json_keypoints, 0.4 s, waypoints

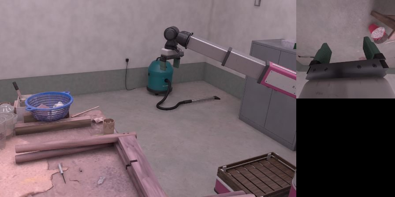R 556 603 264, -1 -1 -100, -23 97 -1, 89. Camera -810 1428 707, 83 -42 -37, -44 -90 5
{"arm": {"points": [557.0, 604.4, 383.6, 568.1, 549.8, 264.1, 543.6, 656.0, 263.1]}}

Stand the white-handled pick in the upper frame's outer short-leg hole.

{"arm": {"points": [506.7, 701.4, 362.9, 540.0, 659.4, 243.2, 472.6, 741.2, 242.7]}}
